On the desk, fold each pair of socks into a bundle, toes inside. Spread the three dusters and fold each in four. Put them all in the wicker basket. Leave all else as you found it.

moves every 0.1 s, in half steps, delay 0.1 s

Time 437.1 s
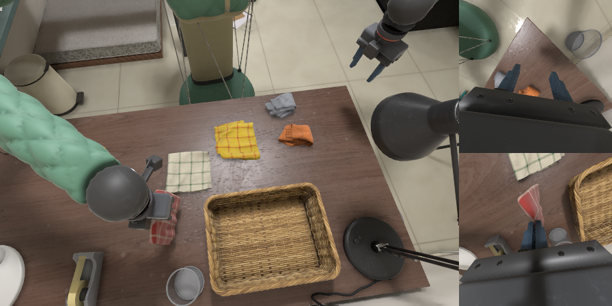C566 R457649276500600500600500495003e359568352 L603646382500600500557500418060e673573486

hold
hold
hold
hold
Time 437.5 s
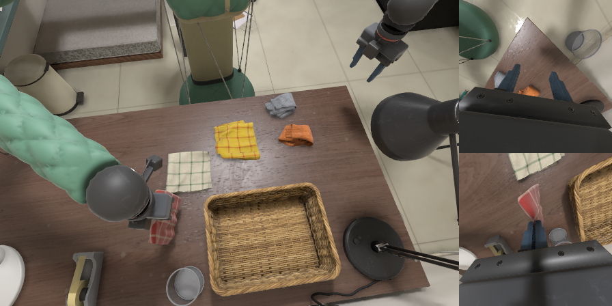C566 R457649276500600500600500495003e359568352 L603646382500600500557500418060e673573486

hold
hold
hold
hold
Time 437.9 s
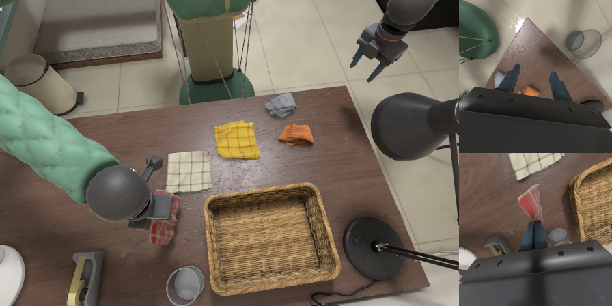C566 R457649276500600500600500495003e359568352 L603646382500600500557500418060e673573486

R512502501500502498500
R526506499498504496500
R533510496499506494500
R528514497499508492500e526514485
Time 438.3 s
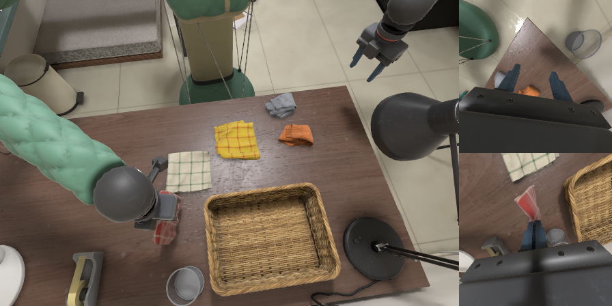C566 R462650275502600500600498493003e361569351 L603646382500600500557500418060e673573486

R512520499499510490500
R494524501498510486500
R475526503496510481500
R467526506498510482500
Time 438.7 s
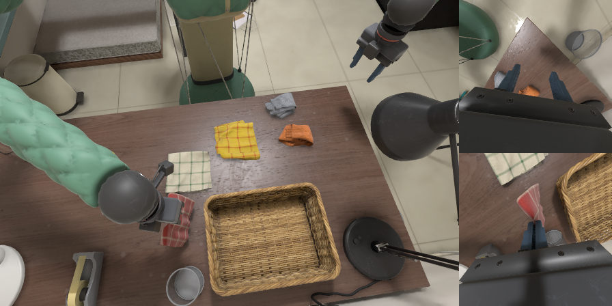C566 R462656275512599498598488486003e357573352 L603646382500600500557500418060e673573486

R461520508498508482500
R461514508496504481500
R461508510496500479500
R459508509496500479500
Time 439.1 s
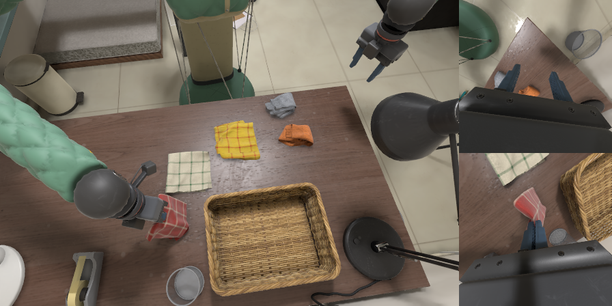C566 R454659276525597495595474483003e345579359 L603646382500600500557500418060e673573486

R459510507498500482500
R461512508498500482500e467524522
R461514508496500481500
R463516508496500481500
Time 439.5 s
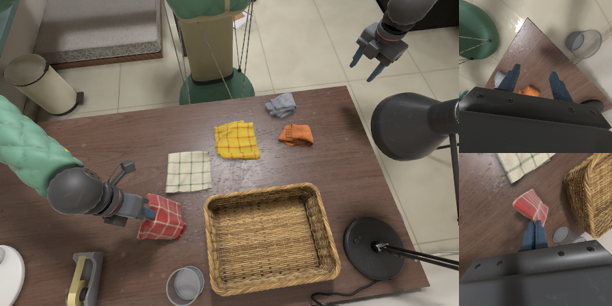C566 R446662278538592493591462484003e335583367 L602646382500600500557500418060e673572486

R465518508496500481500
R467520508496500479500
R467522508496500481500
R469522507498500482500
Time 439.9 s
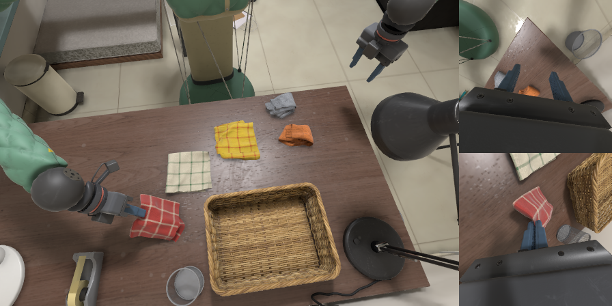C566 R439667279550586491585449485003e327590374 L602646382500600500557500418060e673572486

R469526507498500482500
R471528507496500481500
R473530507496500481500
R475530505496500483500
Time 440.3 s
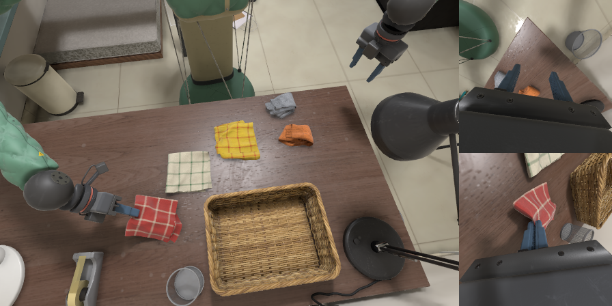C566 R433674280561579489578438486003e321596380 L602646382500600500557500418060e673572486

R477532505498500486500
R479534506499500488500
R481532504499500492500
R483530504497500494500
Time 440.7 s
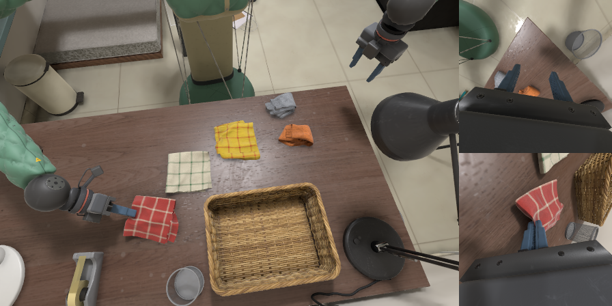C566 R428681281567573489572432487003e319601384 L602646382500600500557500418060e673572486

R487524505497500494500e502512498
R491518505499502494500e505510494
R498506502e507514495
R500500502e509510491
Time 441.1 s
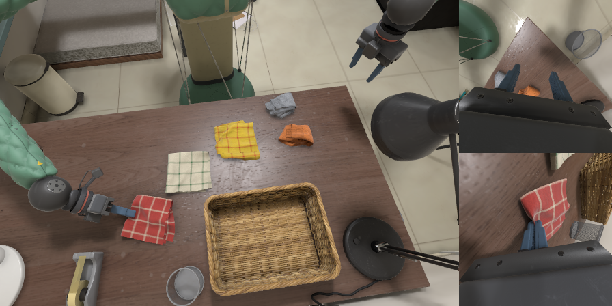C566 R426686281570570487569429488003e318603385 L602646382500600500557500418060e673573486

hold
hold
R506494501500498500510
R512492499500498500518
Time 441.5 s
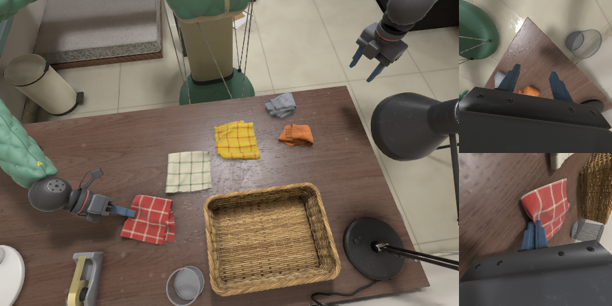C566 R427686281570570488569429488003e318603385 L602646382500600500557500418060e673573486

R514488500
R512486501500500502521
R506486501
R496490502502502504500
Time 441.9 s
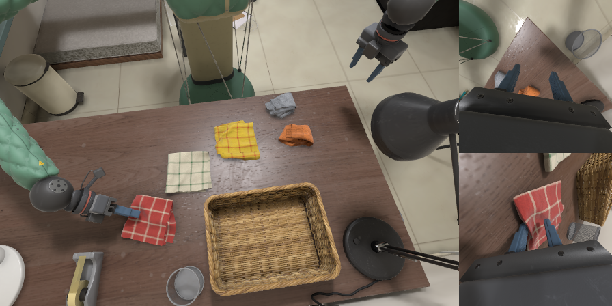C566 R429683281569571488570430488034e319602383 L602646382500600500557500418060e673573486

R477488505503502512500
R463488508504500519500
R467484508503498523500 L500498502500498500500
R479480508503500527500
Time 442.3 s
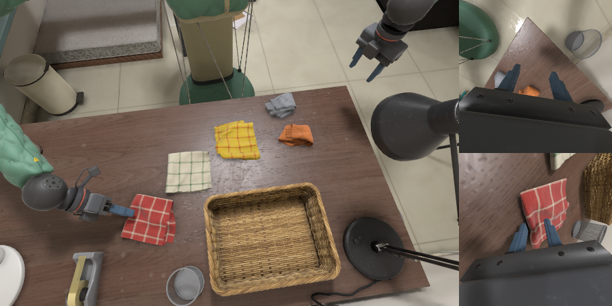C566 R423682282560579490578439486034e318598384 L602646382500600500557500418060e673573486

R487472505505500529500 L502498502500500500500
R490468503505500527500
R494468503504500521500
R494472503502500516500
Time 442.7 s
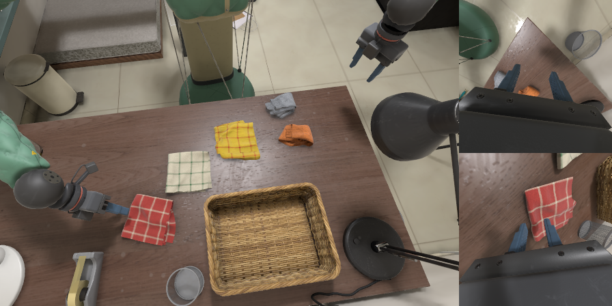C566 R421676282545589492588454484034e319592382 L603646382500600500557500418060e673573486

R496482502e514484483
Re512492487
hold
hold
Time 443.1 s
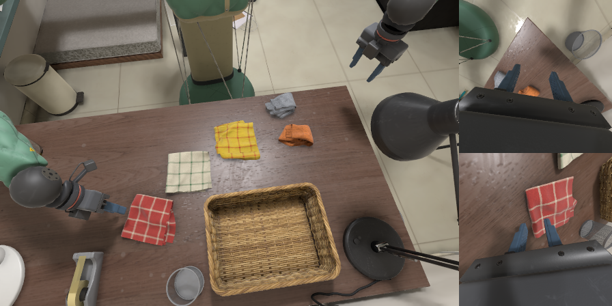C566 R420674282542591492589458484034e320590381 L602646382500600500557500418060e673572486

hold
hold
R502494502
R504494502
hold
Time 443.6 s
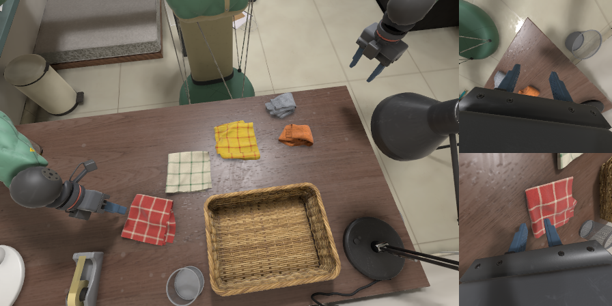C566 R421674282542591492589458484034e320590381 L602646382500600500557500418060e673572486

hold
hold
R498502502499500494500
R496506504497500488500
R496512504496500479500
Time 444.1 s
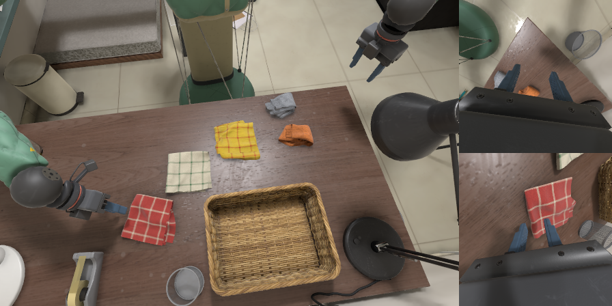C566 R421675282544589492588455485034e319591382 L603646382500600500557500418060e673572486

R496514502497500473500
R500516502495500471500
R502518502493500469500
R504518500493500469500
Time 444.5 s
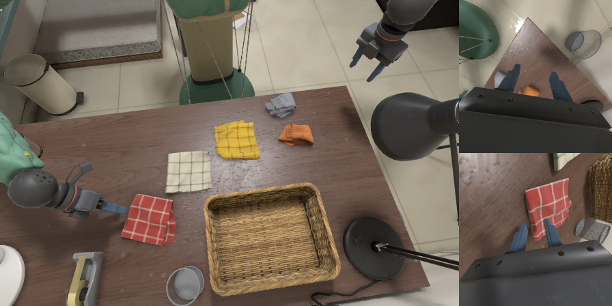C566 R421678282560579490578439487034e315597387 L602646382500600500557500418060e673572486

R508518499495500473500 L500498502
R514514500497500477500
R518510498498500484500
R520504498497500490500
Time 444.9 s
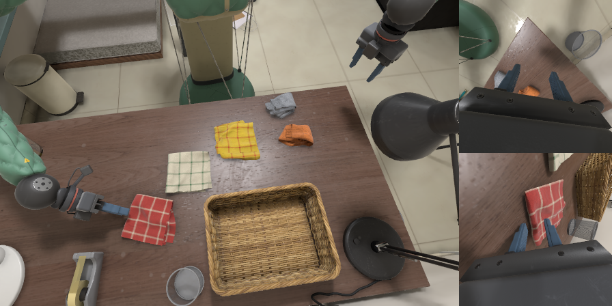C566 R422682282574566487565425488034e315604388 L602646382500600500557500418060e673572486

R522498498
R524496501
R524494499
R522496498
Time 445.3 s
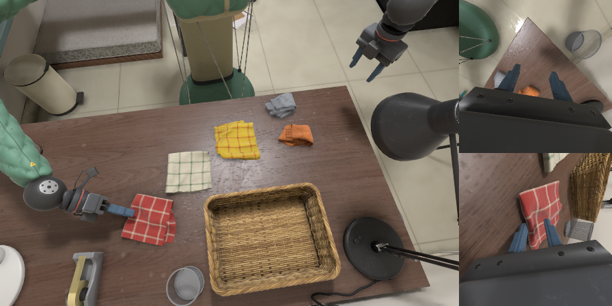C566 R427683281576564487563423489034e317605386 L602646382500600500557500418060e673572486

R518498498
hold
hold
R500496502
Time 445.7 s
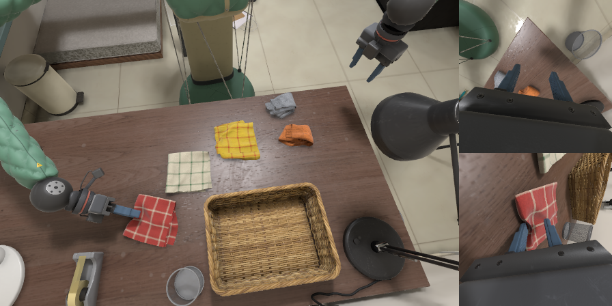C566 R430683280576564487563423489034e318606385 L602646382500600500557500418060e673572486

hold
R500496502500500502503e510496487
R498498504501500508503
R494496503502500514500
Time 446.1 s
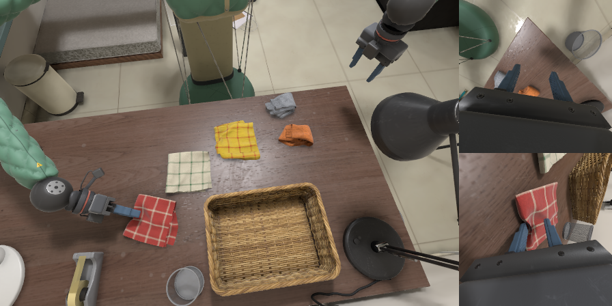C566 R430683281574566487565425489037e318604384 L602646382500600500557500418060e673573486

R492494503505500523500
R490494503505500529500
R492494503504500533500
R492496503506500535500
